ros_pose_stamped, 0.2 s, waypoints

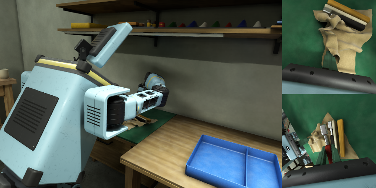R 566 -58 100, -39 13 -91, 90 -16 -40, 17. L 418 -13 17, 49 -4 -87, -7 -100 1, 0. Base. Camera -428 -712 513, 81 53 -27, 56 -83 5
right_pose: {position: {x: 0.5662, y: -0.0585, z: 0.0995}, orientation: {x: -0.752, y: -0.626, z: 0.110, w: 0.176}}
right_gripper: {position: 0.0171}
left_pose: {position: {x: 0.4185, y: -0.0133, z: 0.0167}, orientation: {x: 0.967, y: -0.033, z: 0.252, w: 0.012}}
left_gripper: {position: 0.0000}
base: {forward: 0.0000, left: 0.0000, turn_left: 0.000}

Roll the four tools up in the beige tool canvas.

right_pose: {position: {x: 0.5643, y: -0.0591, z: 0.1021}, orientation: {x: -0.745, y: -0.618, z: 0.141, w: 0.208}}
right_gripper: {position: 0.0086}
left_pose: {position: {x: 0.4155, y: -0.0119, z: 0.0049}, orientation: {x: 0.970, y: -0.036, z: 0.240, w: 0.009}}
left_gripper: {position: 0.0001}
base: {forward: 0.0002, left: 0.0000, turn_left: 0.000}
